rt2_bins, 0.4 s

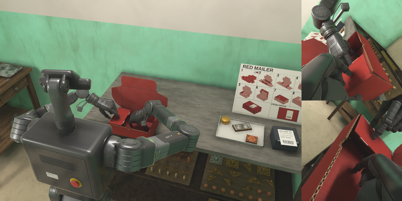R 508 -52 857, 18 0 -98, 4 100 1, 53, tips 13 0 124, 15 92 125, 6 44 73, -10 41 64, -22 40 58. L 481 94 916, 19 -26 -95, -2 96 -27, 25, tips 15 -23 124, 12 -84 126, 6 -43 74, -10 -40 66, -21 -39 60. Base. Camera -594 -537 1944, 75 28 -60, 33 -94 -3

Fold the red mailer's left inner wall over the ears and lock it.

0 128 128 128 128 128 128 116 128 128 128 128 128 128 128 128 128 128 128 128 128 128 128 128 127 126 135 129 128 211 128 128 128 129 137 127 128 128 128 128 128 128 128 128 128 128 128 128
